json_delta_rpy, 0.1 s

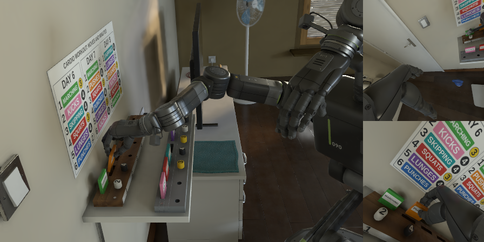R 769 -366 954, 35 -35 -87, 72 -50 49, 4, tips 15 38 124, 24 57 125, 7 57 125, -10 43 56, -22 42 51. L 509 112 1179, 0 0 -100, -100 0 0, 96, tips 15 12 123, 21 -106 124, 4 -106 125, -13 -107 122, -28 -104 102. Base. Camera 1011 503 1501, -44 -77 -46, -85 52 -7

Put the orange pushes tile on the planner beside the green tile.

{"right": {"grip": 0.00}}
